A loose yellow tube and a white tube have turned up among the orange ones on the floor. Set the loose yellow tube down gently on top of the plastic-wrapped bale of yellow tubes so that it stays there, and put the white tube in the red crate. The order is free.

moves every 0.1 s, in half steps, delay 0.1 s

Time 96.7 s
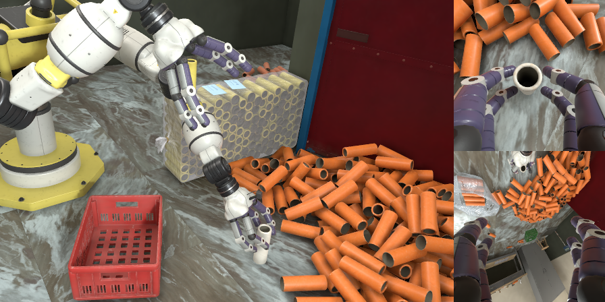C531 R499609506568574497547459578202t529383735i529616735m471616735r471384735e354624495 L553772537560576475461500408060t530543734i529458735m471458735r471542735e450658651

Li500506500m500505500r500494500
Lt500495500i500505500m500505500r500494500
Lt500495500i500505500m500505500r500494500
Lt500495500i500505500m500505500r500494500
Lt500495500i500505500m500505500r500494500
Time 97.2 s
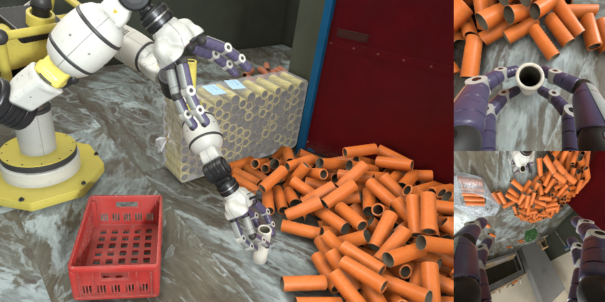C531 R499609506568574497547459578202t529383735i529616735m471616735r471384735e354624495 L553772537560576475461500408043t529535734i529466735m471465735r471533735e450658651

Lt500495500i500505500m500505500r500494500
Lt500495500i500501500m500501500r500499500
Lt500499499i500504498m500504498r500496498
Lt500497498i500508497m500509497r500491497
Lt500495498i500511497m500511497r500489497
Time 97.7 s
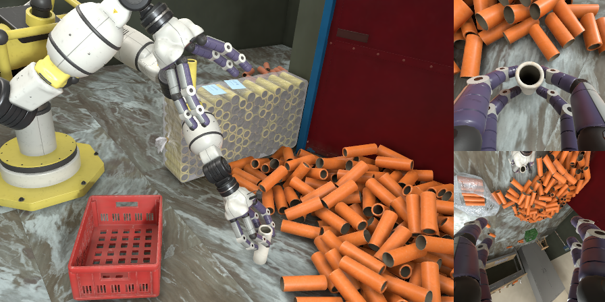C531 R499609506568574497547459578202t529383735i529616735m471616735r471384735e354624495 L553772537560576475461500408037t529532734i529469734m471467734r471531735e450658651

Li500509498r500490497
Li500508498r500490497
L500496500
L500472500
L500444500e527448515
L502420499e531430520
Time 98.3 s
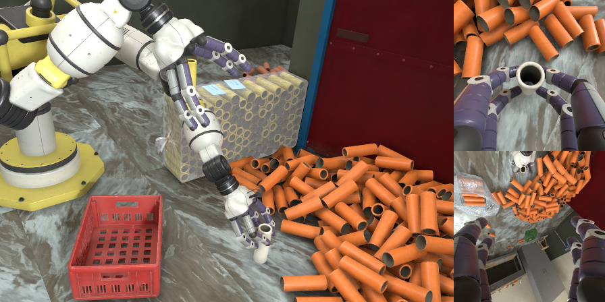C531 R499609506568573497547459578202t529383735i529616735m471616735r471384735e354624495 L553767537560575474461500408036t529531734i529470734m471468734r471530735e453652653

L500410500t500494498i500509497m500510497r500488496
L501416502
L501428502
L500458500
L499484498
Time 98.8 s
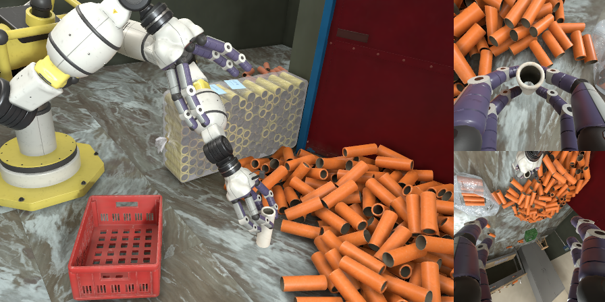C531 R499608506568573498547459578202t529383735i529616735m471616735r471384735e354624495 L553747537560576474461500408035t529531734i529470734m471468734r471530735e459637658

hold
hold
hold
hold
L492466501501502502500
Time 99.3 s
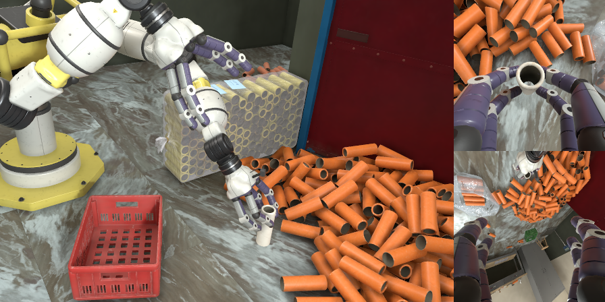C531 R499608506568573497547459578202t529383735i529616735m471616735r471384735e354624495 L553747537560576475461500408035t529531734i529470734m471468734r471530735e459637658

L483430500503506501500
L478398500502506499500
L467396498501506502500
L461402498501508504500e515420528
L454400496501508504500
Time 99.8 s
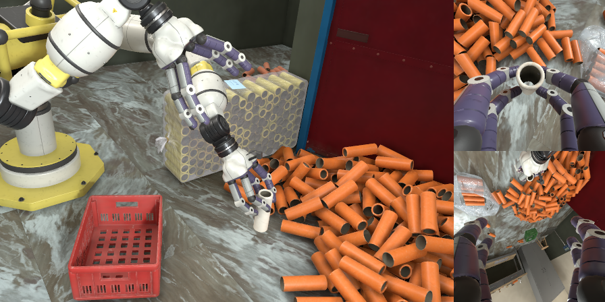C531 R499609506568574497547459578202t529383735i529616735m471616735r471384735e354624495 L546724537559576471456500410035t529531734i529470734m471468734r471530735e465618666

L447400497501508504500
L438406496501508504500
L432414496501508504500
L425420494501510502500
L419426495503510501500e495438519
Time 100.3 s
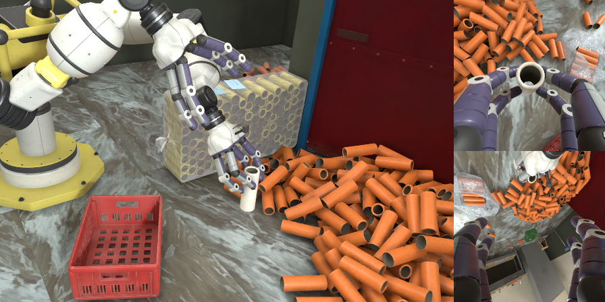C531 R499609506568573498547459578202t529383735i529616735m471616735r471384735e354624495 L529700536556576466449500414035t529531734i529470734m471468734r471530735e467600675

L410432494503510503500e491440516
L406444495501508504500e490446512
L402454495501508504500
L397464494503510503500
L393474494503510503500
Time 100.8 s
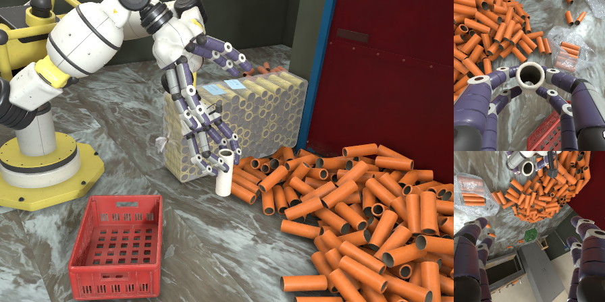C531 R499609506568573498547459578202t529383735i529616735m471616735r471384735e354624495 L505686534553576462442500419035t529531734i529470734m471468734r471530735e465588679

L393486494501510502500
L388496493501510502500e487476488
L391508495503510503500e485480482
L393520494503510503500e487492477
L395532493501510502500e487502471
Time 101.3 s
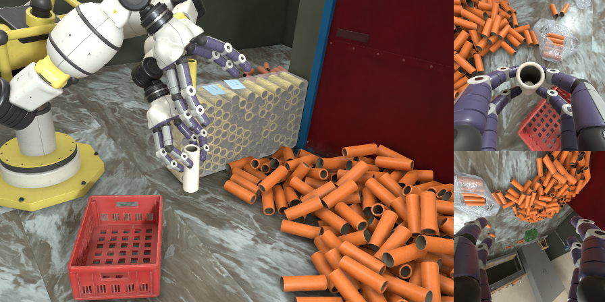C531 R499608506568573498547459578202t529383735i529616735m471616735r471384735e354624495 L473685533549576457434500425035t529531734i529470734m471468734r471530734e461581676

L399544494501510502500e490512469
L402554495501510502500e492520467
L411562496501510502500e490524463
L419568497501510502500
L424578497503510501500
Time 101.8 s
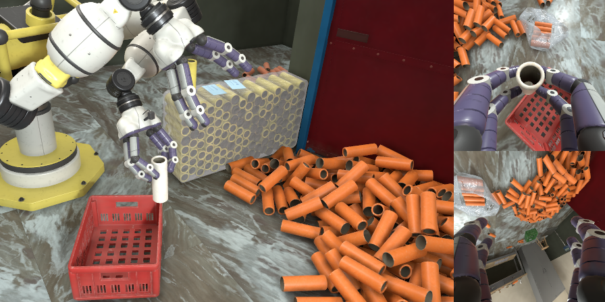C531 R499608506568573497547459578202t529383735i529616735m471616735r471384735e354624495 L447700531545576453428500431035t529531734i529470734m471468734r471530734e458586666

L431590499501510502500
L439590498501510502500e495552465
L445592497501510502500e493554464
L452598497501508502500e493562466
L461604500499508503500e499574475
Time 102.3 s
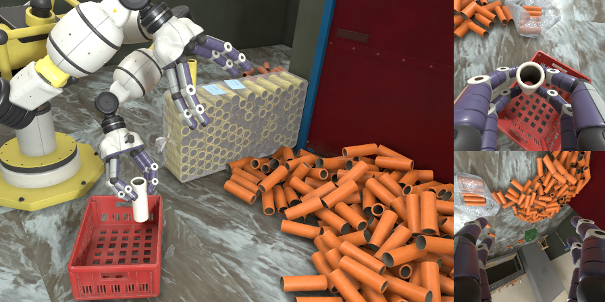C531 R499608506568574497547459578202t529383735i529616735m471616735r471384735e354624495 L432722530541577451423501436035t529531734i529470734m471468734r471530734e456598657

L470604501498508501500e498576477
L475606501e493578475
L479610502e491582478
L489604500e491582482
L492602501e491578486
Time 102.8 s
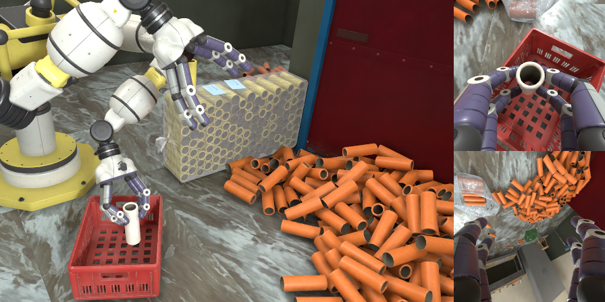C531 R499609506568574497547459578202t529383735i529616735m471616735r471384735e354624495 L425754530539577449421500439035t529531734i529470734m471468734r471530734e453623648

L496584501
L501560502
L503538501
L501522502
hold
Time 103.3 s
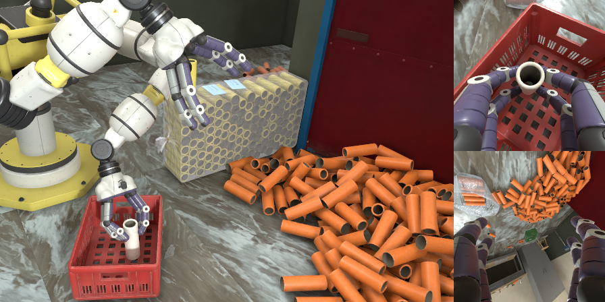C531 R499609506568574497547459578202t529383735i529616735m471616735r471384735e354624495 L424769530539577449420500439035t529531734i529470734m471468734r471530734e452635647

hold
L502502499
hold
Lt500496499i500506499m500508498r500491498
Lt500499499i500502499m500503499r500497499
Lt500501500i500499500m500499500r500501500
Lt500503500i500497500m500497500r500503500
Lt500505500i500495500m500495500r500505500
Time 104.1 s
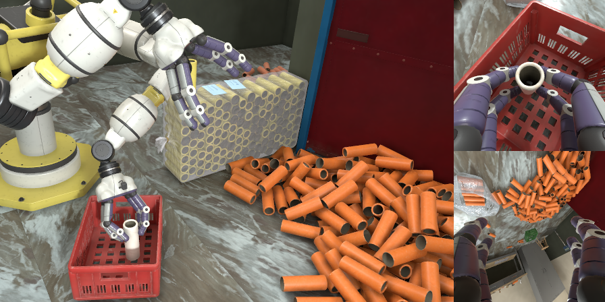C531 R499609506568574497547459578202t529383735i529616735m471616735r471384735e354624495 L424770530539577449420500440039t530532734i529468734m471466735r471532735e452636647

Lt500514501i500485500m500487500r500516500
Lt500511501i500487500m500489500r500514500
Li500492500m500494500r500508500
hold
hold
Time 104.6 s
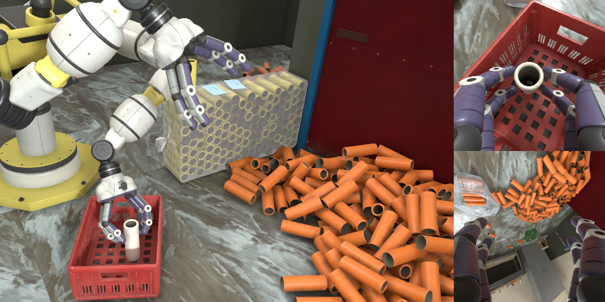C531 R499609506568573497547459578202t529383735i529616735m471616735r471384735e354624495 L424770530539577449420500439065t530545735i529455734m471455735r471546735e452636647

L500496500t500506500i500494500m500494500r500505500
L496476506
L490452512e508458505
L486430520r500502500e509440507
L483418524e511434513
L481412524e510432515
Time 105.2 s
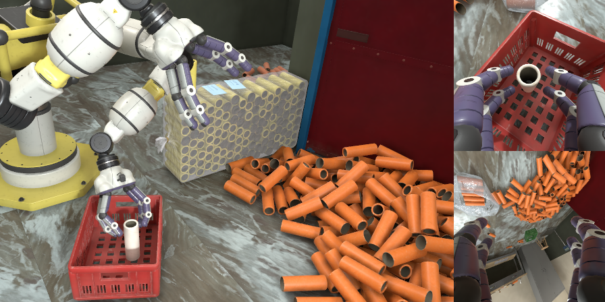C531 R499609506568573497547459578202t529383735i529616735m471616735r471384735e354624495 L422760533539576448420500440076t530551735i529449734m471449735r471551735e454628648

L481410524t500502500i500498500m500498500r500502500e508430514
L480410525e506430515
L480414527e504432516
L478414528e503432518
L478412528e501432519
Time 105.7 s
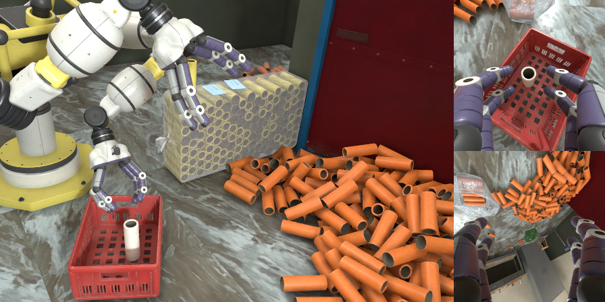C531 R499609506568573498547459578202t529383735i529616735m471616735r471384735e354624495 L416734541538576448420499440080t530552735i529447734m471447735r471552735e457607655

L480424527e497442514
L485442523
L490466512502500499500
hold
hold
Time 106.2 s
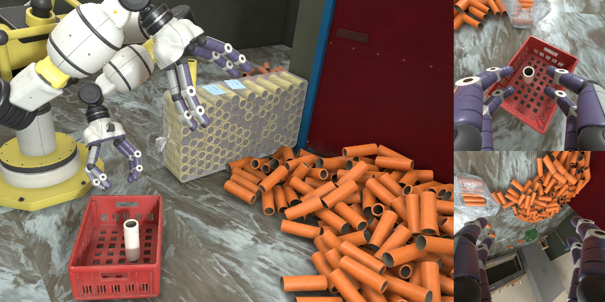C531 R499609506568573498547459578202t529383735i529616735m471616735r471384735e354624495 L412718546538576448420500440080t530552735i529447734m471447735r471552735e457597658

hold
hold
hold
hold
hold
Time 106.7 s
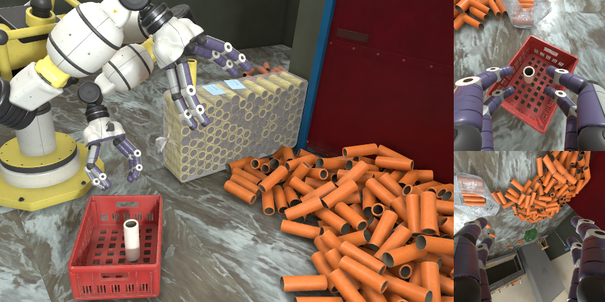C531 R499608506568573497547459578202t529383735i529616735m471616735r471384735e354624495 L412718546539577449420500440080t530552735i529447734m471447735r471552735e457597658

hold
hold
hold
hold
hold
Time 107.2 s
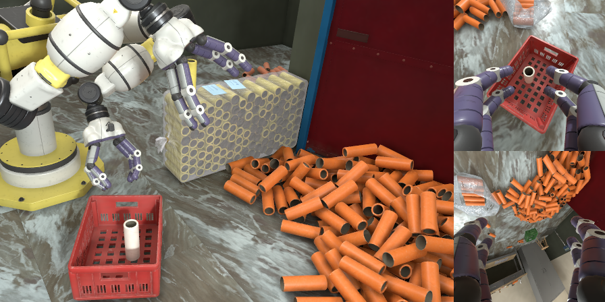C531 R499609506568573497547459578202t529383735i529616735m471616735r471384735e354624495 L412718546539577449420500440080t530552735i529447734m471447735r471552735e457597658

hold
hold
hold
hold
hold
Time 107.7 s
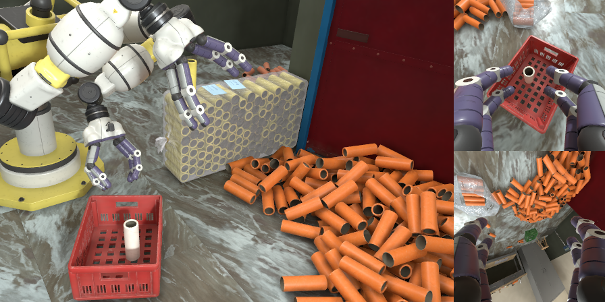C531 R499609506568574497547459578202t529383735i529616735m471616735r471384735e354624495 L412718546539577449420500440080t530552735i529447734m471447735r471552735e457597658

done
